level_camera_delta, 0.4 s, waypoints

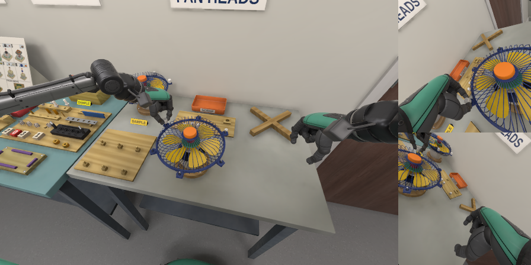R 258 338 266, 0 100 -1, -21 1 98, 32, tips 15 14 124, 15 79 125, 6 44 74, -10 40 66, -21 39 60. L -121 364 419, 2 100 4, -67 5 -75, 2, tips 16 -35 124, 17 -59 126, 6 -45 62, -10 -43 55, -22 -42 50. Base. Head 13 42. Camera 511, -1 72 70, 100 1 0

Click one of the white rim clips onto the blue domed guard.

R501500501500500500501t500499501i500500500m500500498r500500500l500500500 L500510500500500500498t503483494i502516494m500500500r500501500l500500500 B500500500
